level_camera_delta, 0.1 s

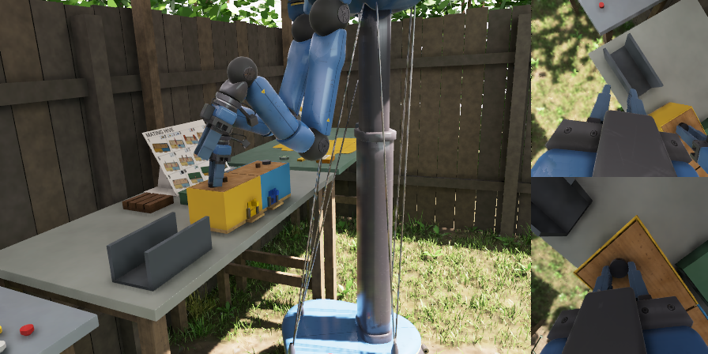R -183 351 1337, -18 98 -9, -49 0 87, 32. L -169 201 1053, -50 85 -19, -36 0 93, 32. Base. Camera 505, -1 25 97, 100 6 0

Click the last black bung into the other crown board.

R499507500500500499469 L498499500500500500500 B500500500
